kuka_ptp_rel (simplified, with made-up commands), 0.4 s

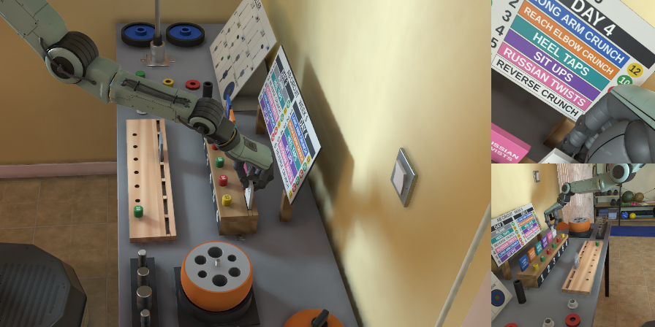R joints 15 39 44 17 -48 -27, 803 -122 142, 2 2 -100, 100 9 2, 2, tips 19 44 149, 31 64 150, 8 66 150, -14 51 68. Torso joints 825. Base. Camera 695 -1397 1254, 5 77 -63, 100 0 8

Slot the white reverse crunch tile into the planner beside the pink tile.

PTP_REL {A1 0.00, A2 1.24, A3 -4.99, A4 1.12, A5 3.58, A6 -1.61}
GRIP(0.0)
SET_index({index_x -0.2, index_y -1.7, index_z -0.4})
SET_ring({ring_x 0.0, ring_y 1.0, ring_z -0.9})
